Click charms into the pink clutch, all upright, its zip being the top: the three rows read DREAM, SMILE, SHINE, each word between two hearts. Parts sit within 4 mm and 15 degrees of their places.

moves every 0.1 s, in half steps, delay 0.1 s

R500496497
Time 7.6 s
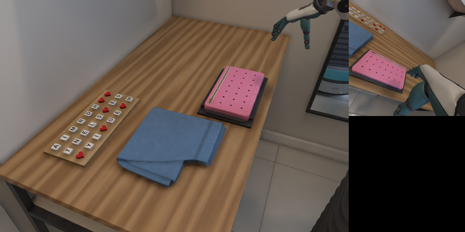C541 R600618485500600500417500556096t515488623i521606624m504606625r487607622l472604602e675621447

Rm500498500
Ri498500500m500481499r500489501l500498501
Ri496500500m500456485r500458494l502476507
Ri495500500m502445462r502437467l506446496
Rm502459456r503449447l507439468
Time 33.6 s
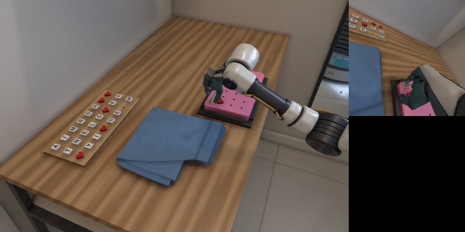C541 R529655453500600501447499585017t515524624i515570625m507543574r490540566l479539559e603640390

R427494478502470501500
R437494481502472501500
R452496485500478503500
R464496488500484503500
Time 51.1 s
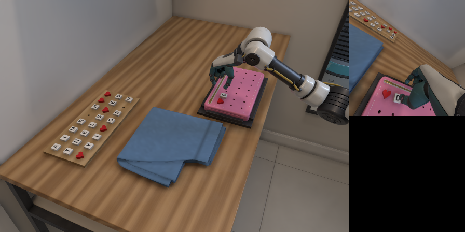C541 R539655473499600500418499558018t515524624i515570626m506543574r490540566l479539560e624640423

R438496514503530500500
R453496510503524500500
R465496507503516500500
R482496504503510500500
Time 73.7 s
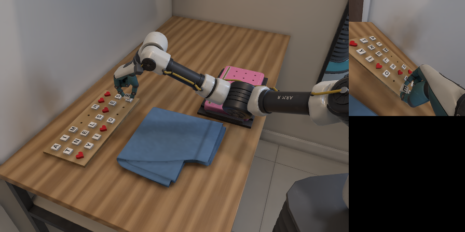C541 R458655457499600501403499523010t515529624i515564625m507544565r490541558l479540552e553638428

R532496504499488502500
R517496500
R506496499500498500500r500502499l500501499
hold
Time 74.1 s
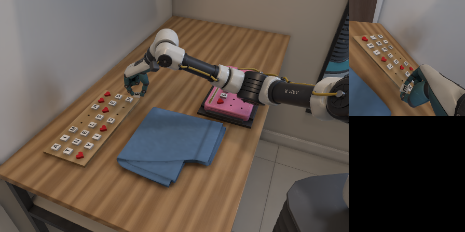C541 R465655458498600501401498514010t515529624i515564625m506545563r490541557l478541551e563635437

R501496498498500499500
R504496498
hold
B499500499
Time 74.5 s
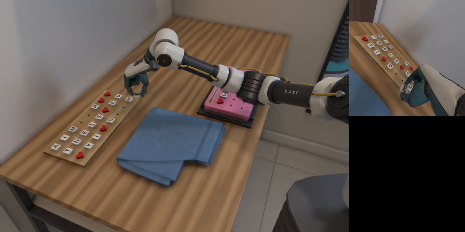C541 R465655458499600500401499514010t515529624i515564625m506545563r490543556l478542551e563635437

B492500494
B479501483
B465503471
B452505462
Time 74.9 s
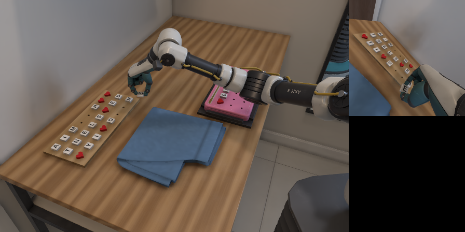C541 R474656463500600500401500517010t515529624i515564625m506545563r490543556l478542551e577634440

B443505455
B440505452
B441506451
B447505456
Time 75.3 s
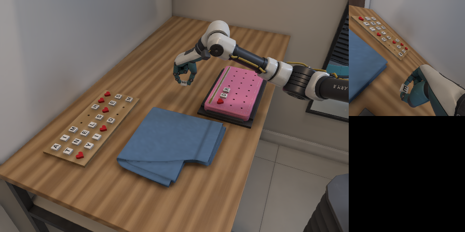C541 R514655479499600500404499529010t515529624i515564625m506545563r490543556l478542551e607634444

B455504463
R494500498 B467503473
B483502486
R491502498501500498500
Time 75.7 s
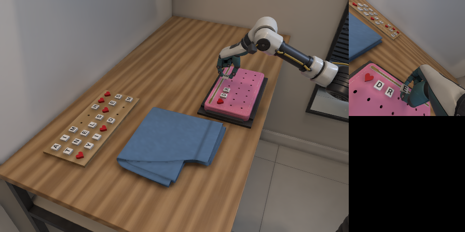C541 R551654489498600500408498539010t515529624i515564625m506545563r490543556l478542551e639635443

hold
hold
hold
hold
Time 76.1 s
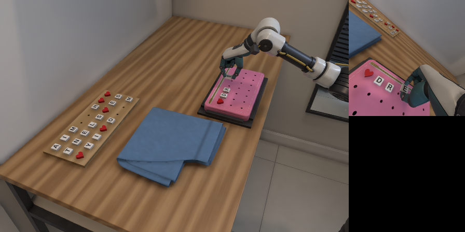C541 R551656489499600500408499540010t515529624i515564625m506545563r490543556l478542551e641635443

hold
hold
hold
hold
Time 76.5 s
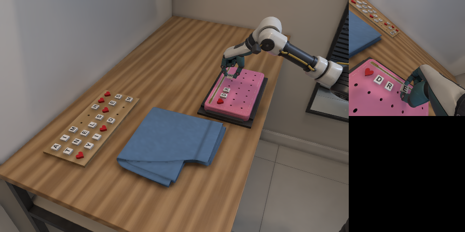C541 R553655489499600501408499540010t515529624i515564625m506545563r490543556l478542551e641635443

hold
hold
R507518498500502503500
R510540500
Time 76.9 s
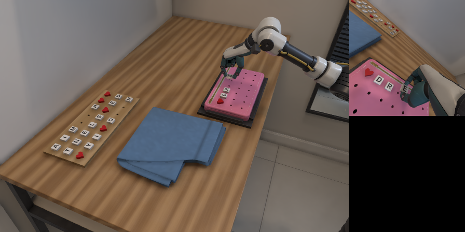C541 R552655489499600501408499540010t515529624i515564625m506545563r490543556l478542551e641635443

R509540502
R504522501
hold
R501500496
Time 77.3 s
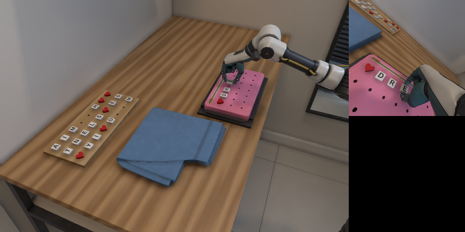C541 R553662490498600500409498540010t515529624i515564625m506545563r490543556l478542551e644636443

hold
hold
hold
R501500498
R501502498499500502500
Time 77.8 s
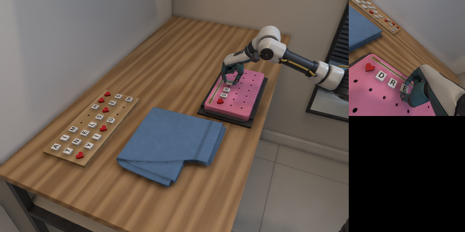C541 R553663490498600501409498540010t515529624i515564625m506545563r490543556l478542551e644637443

R501504498
R502504497
R502506497
R502504497
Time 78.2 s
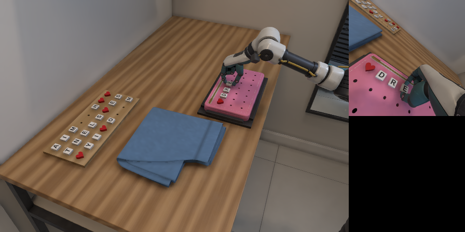C541 R553664490498600500409498540010t515529624i515564625m506545563r490543556l478542551e645637442

Ri502491497
hold
hold
hold
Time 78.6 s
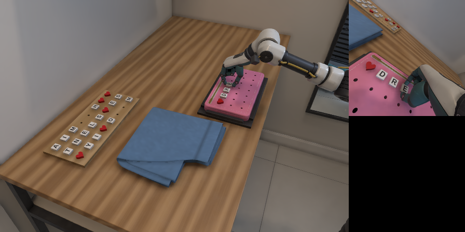C541 R553665490497600500409498540010t514529624i516564625m506545563r490543556l478542551e645637442

Rt501506499i500494499
Rt500502500i500498500
Rt500499500i500501500
Rt500497500i500503500
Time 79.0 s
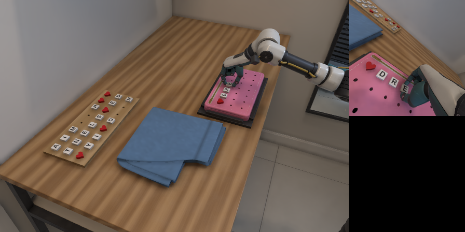C541 R553665490497600500409498540011t514529625i515565625m506545563r490543556l478542551e645637442

Rt500496500i500503500
hold
Rt500497500m500499504r500499504l500498503
Rt501498500i500502500m500498507l500499503
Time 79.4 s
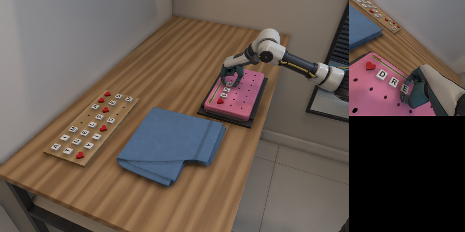C541 R553665490497600500409498540016t514525625i516568625m506545563r490543556l478542551e645637442

Rt501499500m500498507r500498507l501498506
Rm500500505l501500504
Rm500500505r500501503l500500503
R501484498m500500502r500500502l500500502
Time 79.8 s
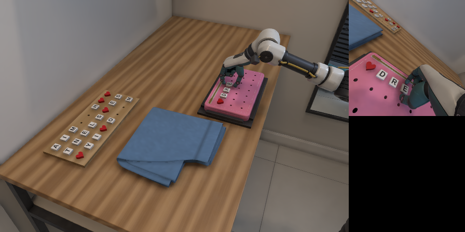C541 R553665490497600500409498540018t515524625i516570625m506543570r490541563l479540556e645637442

R504472498m500500502r500500502
R516470495501500498500m500501502
R530480490r500499501l500500501
R533494489m500500501r500499501
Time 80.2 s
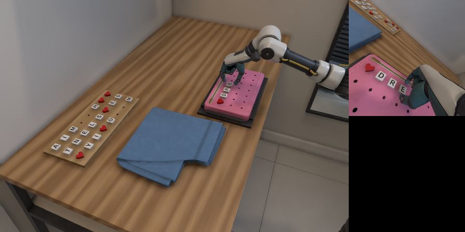C541 R554662490498600500409498540018t515524625i516570625m506543573r490541565l478540558e646635444

R529500491
R518502493l501499501
hold
hold
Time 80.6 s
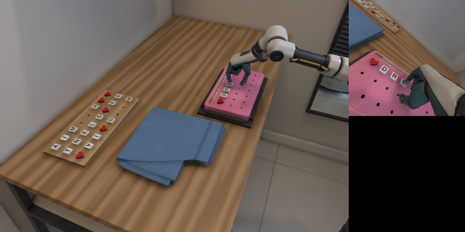C541 R559662488498600501409498541018t515524625i516570625m506543574r490540566l478540559e655629447

R500496497501500498500
hold
R502496497
hold
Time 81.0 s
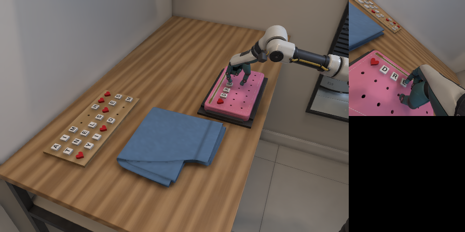C541 R559662488499600501409499541018t515524625i516570625m506543574r490540566l479539560e655629447

hold
R502510497
R502524497
R502532497
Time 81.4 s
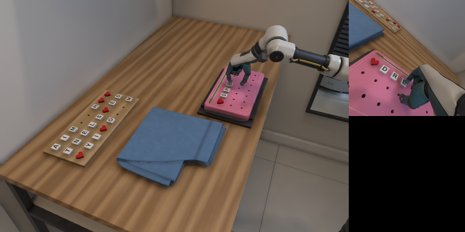C541 R559662488499600501409499540018t515524625i516570625m506543574r490540566l479539560e655629447

R504536498i499501500
R504534498
hold
Ri500503502
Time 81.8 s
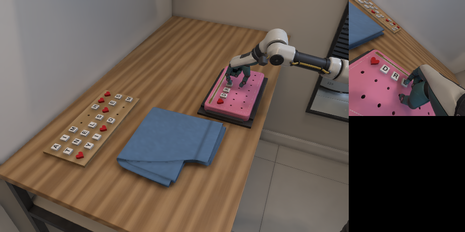C541 R559664488496600503409495540017t515524625i515568624m506543574r490540566l479539560e655631446

R507532498
hold
Ri500505503
R505516496
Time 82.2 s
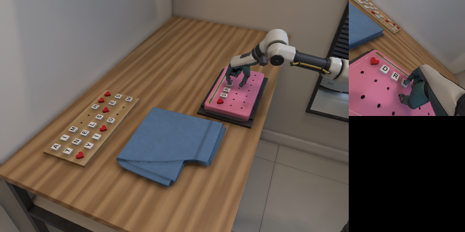C541 R558664488495600503409495540017t515524625i515568624m506543574r490540566l479539560e656630447

R505484496i500506502
R495464496495504494500
R476452495498510496500
R457456488500518497500i499498499
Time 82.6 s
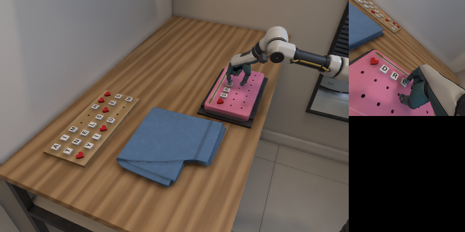C541 R558660489498600500409498542019t515524625i515573627m506543574r490540566l479539560e652631446

R435468484501528498500i500497499
R415480485500534500500
R401490482500538500500
R399494483501540498500
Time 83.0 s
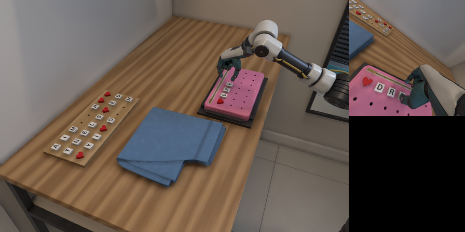C541 R547655487499600500417499556018t515524625i515571626m506543574r490540566l479539560e632640437

R406496483503538500500
R419496485503532500500
R441496489503526500500
R463496493503516500500
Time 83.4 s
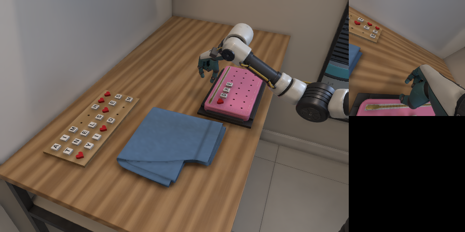C541 R528655484499600500433499574018t515524625i515571626m506543574r490540566l479539560e605636422

R485496497502508501500
hold
hold
hold
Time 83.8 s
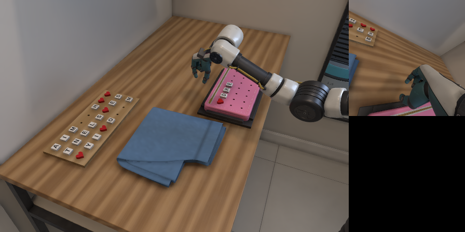C541 R523655483499600501439499579018t515524625i515571626m506543574r490540566l479539560e599633418

hold
B504498505
B510496513
R498500499 B518493523
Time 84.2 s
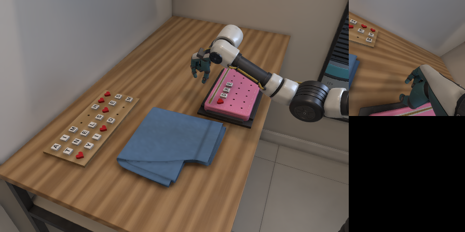C541 R521654482499600501438498578018t515524625i515571626m506543574r490540566l479539560e599633418

B525490531
B531488539
B537486546
B541485552
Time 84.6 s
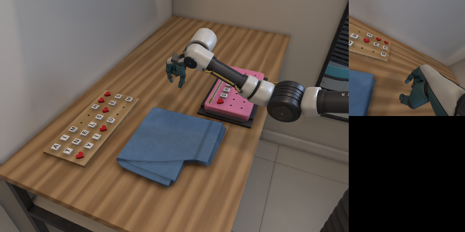C541 R490655472499600500429499570018t515524625i515571626m506543574r490540566l479539560e574633416

B544484556
B545484558
B547483559
B545484557
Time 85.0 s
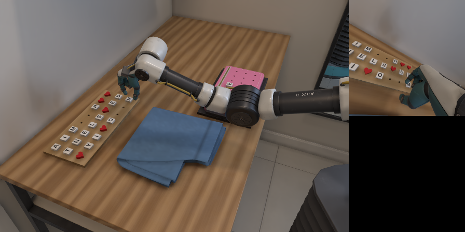C541 R454655453499600500419499559018t515524625i515571626m506543574r490540566l479539560e549633412

B543485556
B540486551
B536487545
B530488538
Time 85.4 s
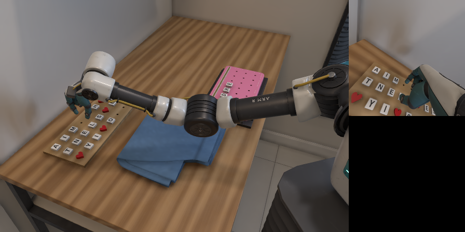C541 R419655427499600500411499545018t515524625i515571626m506543574r490540566l479539560e519633401

B523491531
B516493522
B509496512
hold
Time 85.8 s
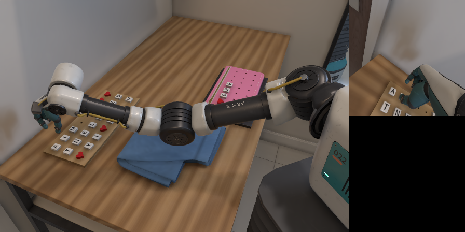C541 R402655411499600500407499538018t515524625i515571626m506543574r490540566l479539560e503633393

hold
hold
hold
hold
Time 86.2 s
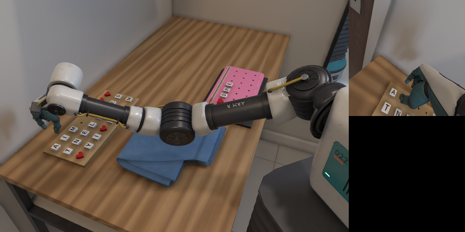C541 R403655411499600500407499538018t515524625i515571626m506543574r490540566l479539560e501633393

hold
hold
hold
hold
hold
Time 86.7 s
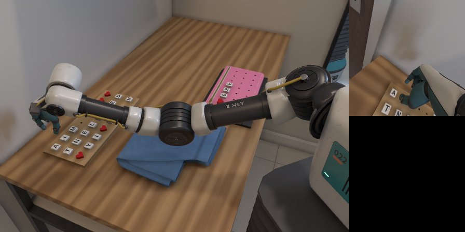C541 R402655411499600500407499538018t515524625i515571626m506543574r490540566l479539560e501633393

R502516497
R502534497
R501548496
R501546496
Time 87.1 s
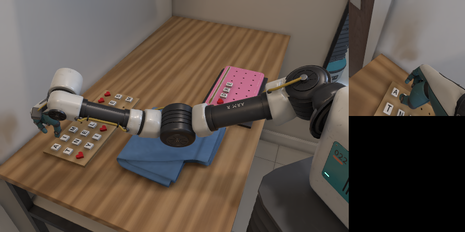C541 R402660411499600500407499538018t515524625i515571626m506543574r490540566l479539560e502634392

R502548497
R504546498
R504540498
R502528497
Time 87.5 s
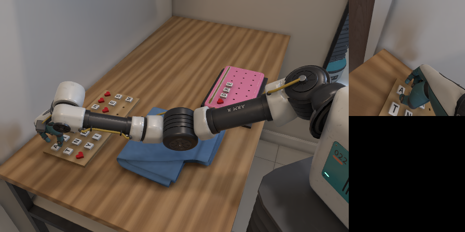C541 R402670411499600500407499538018t515524625i515571626m506543574r490540566l479539560e503637392

R504514498
R503506500
hold
hold
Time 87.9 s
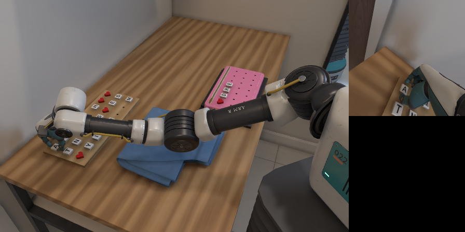C541 R402673410499600500407499538018t515523625i515571626m506543574r490540566l479539560e504639392

Rt500505500i500494500
R503498500
Rt500506500i500494500
Rt500506500i500494500
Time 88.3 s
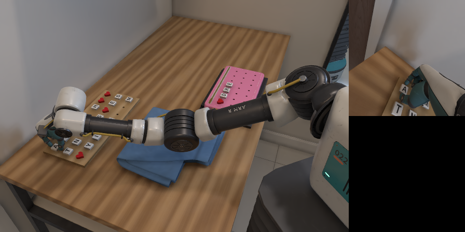C541 R402673410499600500407499538014t515526625i515566626m506543574r490540566l479539560e504638392

Rt500506500i500494500
Rt500503499i500497499
R504498501t501507498i501494498m500500499r500500499l500500499
R504496501t501511497i502491497m500500497r500500497l500500497
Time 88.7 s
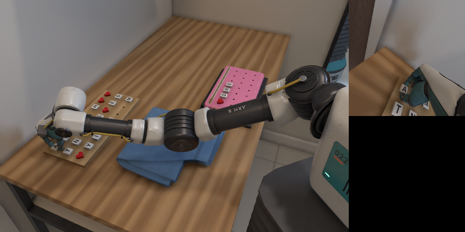C541 R402673410499600500407499538011t515527625i515563626m506543574r490540566l479539560e504638392

R504488501i501492497l501500497
R504478498t500511497i501491497m500500497r500500497
R504464498m500500497r500500497l501501497
R506450499502498501500m500500497r500500497
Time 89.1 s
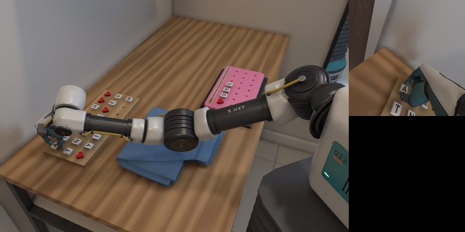C541 R402671411499600500407499538010t515528624i515562625m506543571r490540563l479539557e504638392

R515436511500492500500
R525428523500486500500t501510498m500500497r500500497l500500498
R538434543500478500500
R551452555500472500500
